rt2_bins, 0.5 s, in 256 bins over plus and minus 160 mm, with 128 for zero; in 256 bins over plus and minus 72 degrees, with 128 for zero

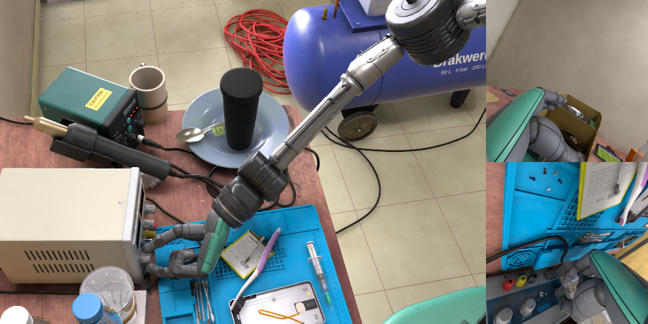R 495 -580 60, 76 -63 -14, 39 62 -68, 10, tips 10 29 123, 18 63 125, 6 45 65, -10 42 57, -22 41 51. L 502 22 209, 42 -89 -19, -86 -32 -41, 96, tips 15 12 123, 21 -106 124, 4 -106 125, -13 -107 122, -28 -104 102. Camera 700 -223 855, -45 -39 -80, -68 73 3

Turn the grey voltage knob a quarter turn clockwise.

0 118 138 130 119 137 129 218 130 129 129 127 128 129 128 127 133 128 127 134 129 126 133 128 128 128 128 128 128 0 128 128 128 128 128 128 128 128 128 128 128 128 128 128 128
